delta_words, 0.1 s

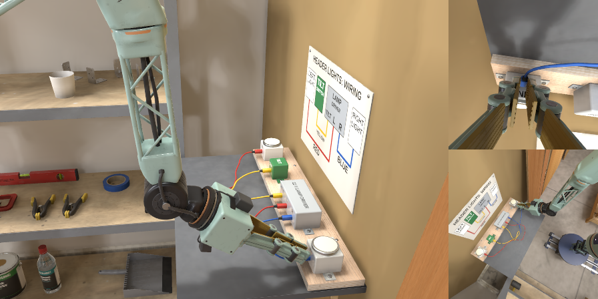R 162 627 718, 82 56 12, -14 0 99, 10. Camera 689, 0 46 89, 100 0 0

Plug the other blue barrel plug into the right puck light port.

R right 0 tipaway 0 open 21
